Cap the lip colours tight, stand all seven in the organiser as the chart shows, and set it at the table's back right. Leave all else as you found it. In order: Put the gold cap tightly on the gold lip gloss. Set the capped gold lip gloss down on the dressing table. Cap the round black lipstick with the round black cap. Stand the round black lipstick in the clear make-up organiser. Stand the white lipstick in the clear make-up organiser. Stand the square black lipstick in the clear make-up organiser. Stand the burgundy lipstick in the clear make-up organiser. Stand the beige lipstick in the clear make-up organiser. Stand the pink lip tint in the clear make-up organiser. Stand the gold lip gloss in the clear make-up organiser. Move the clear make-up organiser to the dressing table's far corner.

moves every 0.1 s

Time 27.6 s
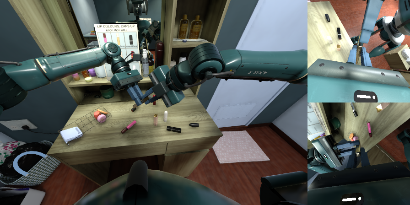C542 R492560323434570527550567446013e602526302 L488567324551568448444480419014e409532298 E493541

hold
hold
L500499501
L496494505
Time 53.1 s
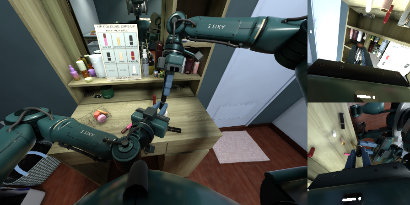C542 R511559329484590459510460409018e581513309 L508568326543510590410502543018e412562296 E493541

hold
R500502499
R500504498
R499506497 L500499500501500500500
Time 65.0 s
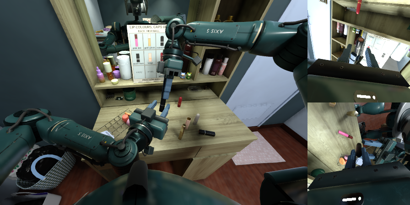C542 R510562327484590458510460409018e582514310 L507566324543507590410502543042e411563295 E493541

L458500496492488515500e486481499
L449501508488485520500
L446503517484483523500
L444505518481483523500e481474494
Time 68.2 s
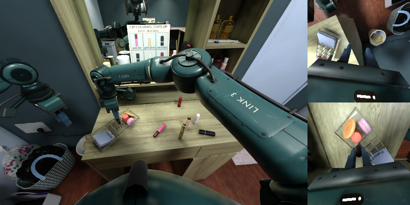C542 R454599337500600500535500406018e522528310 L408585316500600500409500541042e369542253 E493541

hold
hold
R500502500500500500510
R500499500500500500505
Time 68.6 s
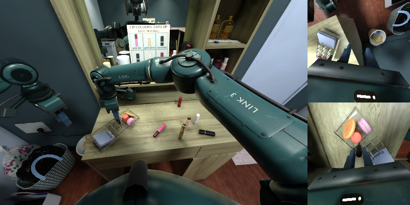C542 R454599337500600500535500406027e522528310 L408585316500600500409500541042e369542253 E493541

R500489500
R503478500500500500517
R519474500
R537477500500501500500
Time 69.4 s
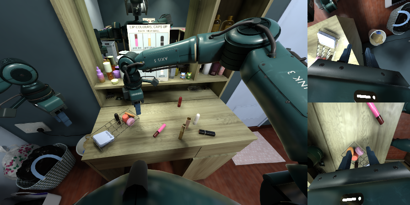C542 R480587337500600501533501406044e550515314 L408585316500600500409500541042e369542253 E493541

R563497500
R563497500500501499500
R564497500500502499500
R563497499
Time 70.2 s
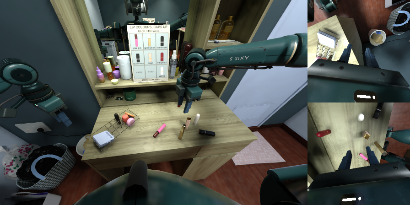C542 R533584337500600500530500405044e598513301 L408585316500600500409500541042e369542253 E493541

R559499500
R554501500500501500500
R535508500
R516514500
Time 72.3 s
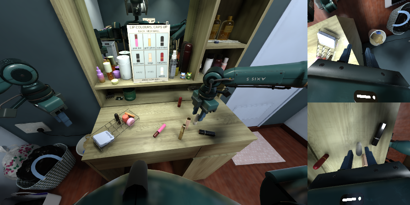C542 R555600336500600499528499404036e611523293 L408586316500600500409500541042e369542253 E493541

hold
hold
hold
hold
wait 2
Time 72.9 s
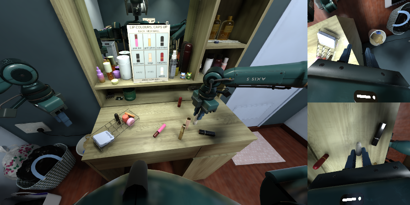C542 R555600336500600499528499404018e611523293 L408586316500600500409500541042e369542253 E493541

R500490501
R498480501
R486472505500499500500
R471470509500497500500
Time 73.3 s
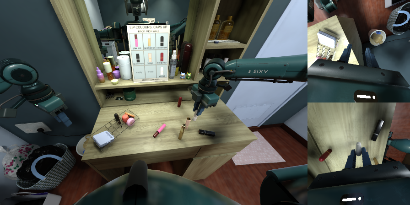C542 R551591338500600500529500404018e610521293 L408585316500600500409500541042e369542253 E493541

R457474513500495499500e465481524
R448482514500495499500e457483528
R443488511500494500500e454488527
R442491506500494501500e454491523
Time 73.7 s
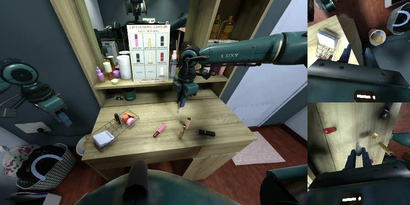C542 R529584343501600499537499407018e593514304 L408586316500600500409500541042e369541253 E493541

R441492501501494501500
R441494498501494500500
R441496495500494500500
R441496494500494501500
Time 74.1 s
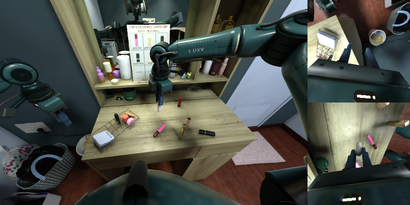C542 R503581342501600499545499411018e573511311 L408585316500600500409500541042e369542253 E493541

R442497492500494501500
R442498490501494501500
R443502484501494500500
R446505478500494500500
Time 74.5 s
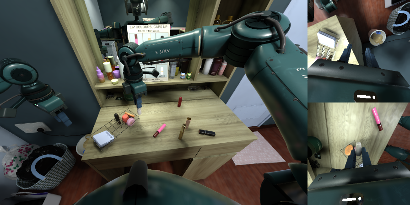C542 R482581337501600500552500414018e551513314 L408585316500600500409500541042e369542253 E493541

R450507475500494501500
R457510477500495501500
R473514485
R488516494
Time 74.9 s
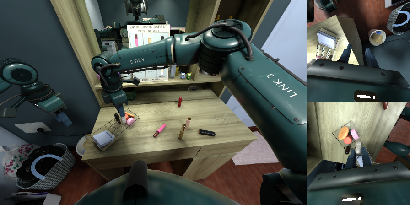C542 R464586328500600500557500418018e536516312 L408585316500600500409500541042e369542253 E493541

R498511499500499501500
R500505500500499500500
hold
hold
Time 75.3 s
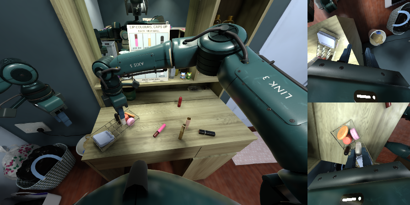C542 R463588328500600500558500419018e535517312 L408585316500600500409500541042e369542253 E493541

hold
R501506499
R501512499
R501515499
R500515499
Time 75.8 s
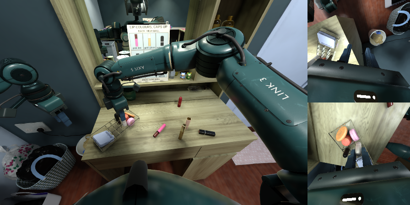C542 R464592328500600500558500419018e535519313 L408585316500600500409500541042e369542253 E493541

R500515500
R500515500
R500512500
R500508500
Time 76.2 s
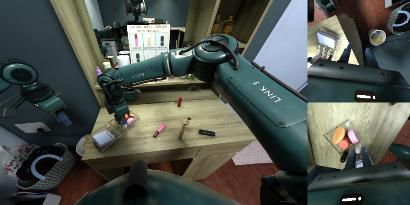C542 R464598328500600500558500419018e534522314 L408585316500600500409500541042e369542253 E493541

hold
hold
hold
R500501500500500500510
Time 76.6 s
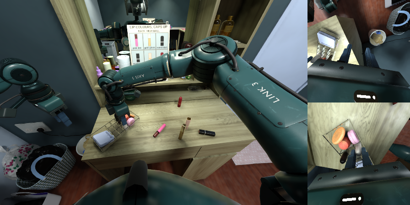C542 R464599328500600500558500419020e534523314 L408585316500600500409500541042e369542253 E493541

R500501500500500500505
hold
hold
R500493500
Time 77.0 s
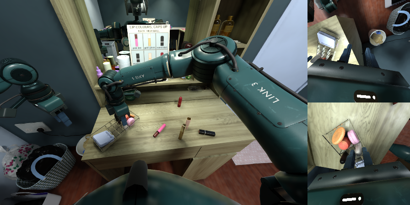C542 R464599328500600500558500419023e534523314 L408585316500600500409500541042e369542253 E493541

R500482500
R510473499500501501519
R529468497500502502500
R546469496500504504500
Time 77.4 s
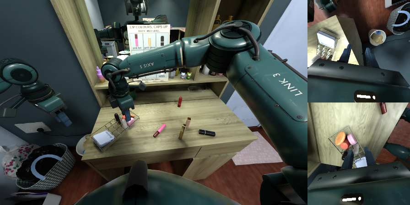C542 R469589327499600500557501418033e541516314 L408585316500600500409500541042e369542253 E493541

R555475495498507507500
R560482494497511510500e578485492
R561488493497514512500e584494485
R562493493496515514500e586505478
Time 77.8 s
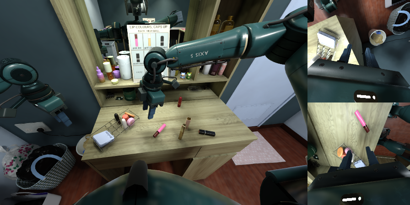C542 R493581325485599499544506410042e573510311 L408585316500600500409500541042e369542253 E493541

R562499494496515514500
R562502494496516515500
R561504494496516515500
R562505494496516515500
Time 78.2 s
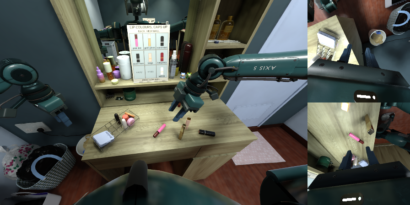C542 R519581323463593500521509403042e609519294 L408586316500600500409500541042e369542253 E493541

R561505495496515514500
R561507496497515514500
R561510496497515514500
R560515496497514513500
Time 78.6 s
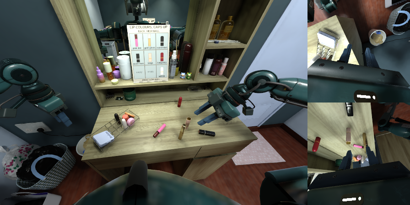C542 R549585320443582508494505400042e630537265 L408586316500600500409500541042e369542253 E493541

R559521497497513512500
R556525497497510510500e505525448
R554528497498507506500e501519461
R540527498499504503500e499512479
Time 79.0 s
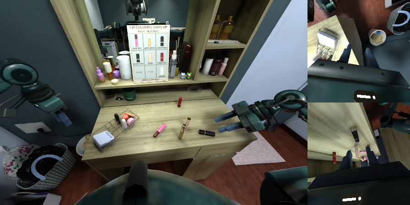C542 R570594319435574513481501402042e633548242 L408586316500600500409500541042e369542253 E493541

R519525500
R503517501
R499508501
hold
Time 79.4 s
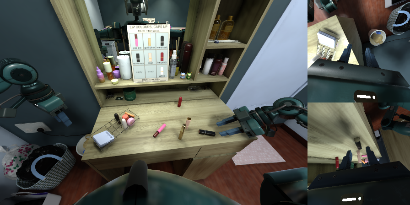C542 R574601318434574514480500402042e633548240 L408585316500600500409500541042e369542253 E493541

R500501500
hold
R500500500
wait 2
R497508501500501500492
R495515501500502500500e501494504
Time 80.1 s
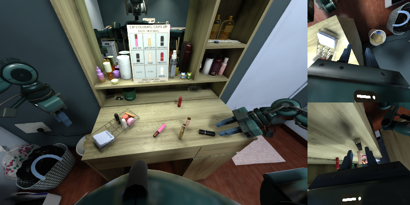C542 R574604319435574514479500402034e633548241 L408585316500600500409500541042e369542253 E493541

R494518501500502500500e500494508
R494515501e500494510
R494513502
R495512501
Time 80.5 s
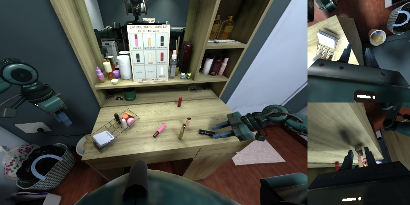C542 R571610319435574515478500402034e633545245 L408585316500600500409500541042e369542253 E493541

R497508501
R499503500
hold
R500500500500500500466
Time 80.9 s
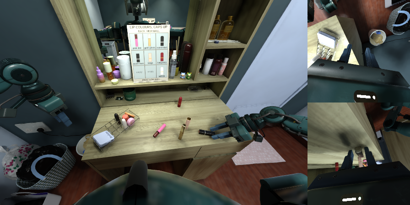C542 R571612319435574515478500403034e633545246 L408585316500600500409500541042e369542253 E493541

R500500500
hold
hold
hold
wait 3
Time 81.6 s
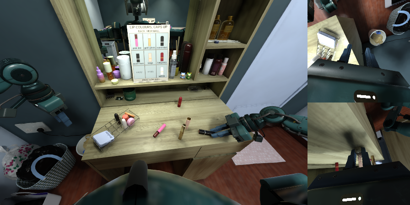C542 R571612319435574515478500402017e633545246 L408585316500600500409500541042e369542253 E493541

R500489500
R498476500
R486464500
R472458500
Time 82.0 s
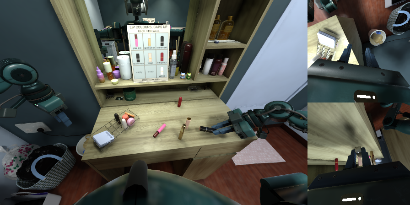C542 R570605319435574515478501403017e633545244 L408585316500600500409500541042e369542253 E493541

R460456500502497499500
R454459500506493497500
R453465500513486494500
R455469500519480491500
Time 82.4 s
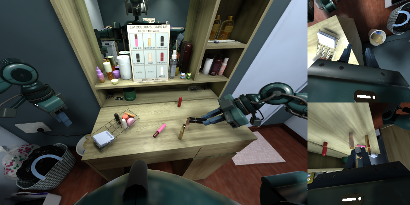C542 R550585320437576516488511401017e633542253 L408585316500600500409500541042e369542253 E493541

R459475500521477490500
R462481501522476490500
R464486501522476490500e486482537
R465490501522476490500e483478536
